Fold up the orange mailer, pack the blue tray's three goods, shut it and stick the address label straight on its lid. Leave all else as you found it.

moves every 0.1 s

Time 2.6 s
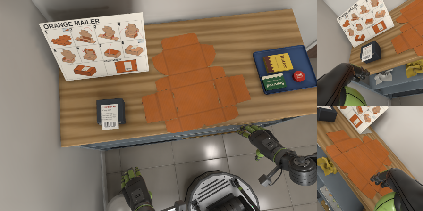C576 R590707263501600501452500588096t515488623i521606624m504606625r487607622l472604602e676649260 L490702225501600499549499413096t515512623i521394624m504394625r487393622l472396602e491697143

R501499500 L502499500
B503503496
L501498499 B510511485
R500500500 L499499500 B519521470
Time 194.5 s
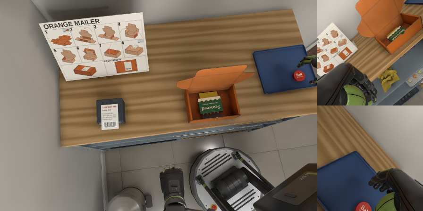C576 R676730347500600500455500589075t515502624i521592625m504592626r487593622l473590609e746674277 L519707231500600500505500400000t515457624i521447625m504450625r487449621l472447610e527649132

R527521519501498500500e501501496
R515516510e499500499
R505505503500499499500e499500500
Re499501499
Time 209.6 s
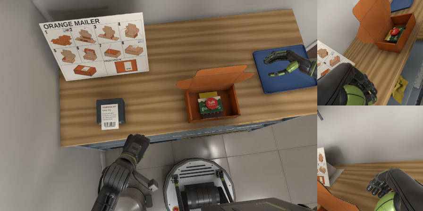C576 R617704340420557481479503598044t515518625i521576625m504576625r487577622l473579609e692682256 L489707257500600500461500408000t515457624i521447625m504450625r487449621l472447610e454649165

hold
hold
hold
Le499503501
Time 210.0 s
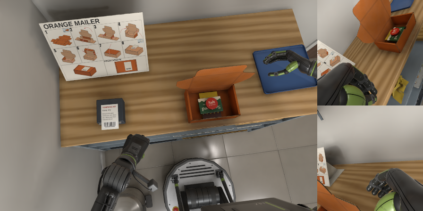C576 R617704340420557481479503598044t515518625i521576625m504576625r487577622l473579609e692682256 L489707257500600500461500408000t515457624i521447625m504450625r487449621l472447610e454649165

Le496512500
Le495516500
Le495517501
Le495517501
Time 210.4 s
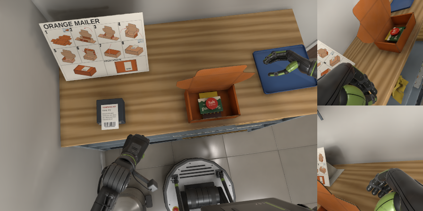C576 R617704340420557481479503598044t515518625i521576625m504576625r487577622l473579609e692682256 L488707257500600500461500408000t515457624i521447625m504450625r487449621l472447610e452655164

R499500499 L504497502501499500500e495517505
R493507497 L517490514503497499500t500504500i500496500m500494500r500493501l499493501
R489512496 L530484525504496498500t500516501i500486501m500487501r500488500l499485501
R493507498 L536481531505495498500t500523500i500485500m500477500r500477500l500482500
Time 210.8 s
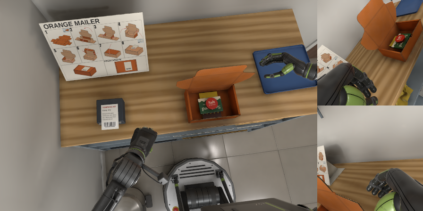C576 R614708339420557481479503598044t515518625i521576625m504576625r487577622l473579609e691683256 L497703265502600504465505406012t515466625i521438626m504440626r487440622l471436611e447665174

R498501499 L537481532505495498500t500519500i500484500m500483500r501483500l501485499e494551572
L537481531506495498500m500489500l501490499
L537480530506494498500
L537481529505494498500
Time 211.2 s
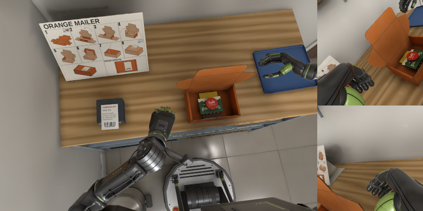C576 R613708339420557481479503598044t515518625i521576625m504576625r487577622l473579609e691683256 L513695280504599513474514404040t515480624i521426626m504426626r488426622l473424610e448684207

L538481529506495498500
L538481530506495498500e526501556
R500499499 L537481530506495498500e527492549
L536481530506495498500
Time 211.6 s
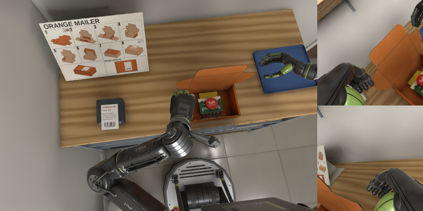C576 R614708339420557481479503598044t515518625i521576625m504576625r487577622l473579609e691683256 L529686295506597522482522404040t515481624i521425626m504425626r488426622l473423610e460685233

L536481530506495497500
L536482530505495497500
L536483530506495498500
L536487532506495498500
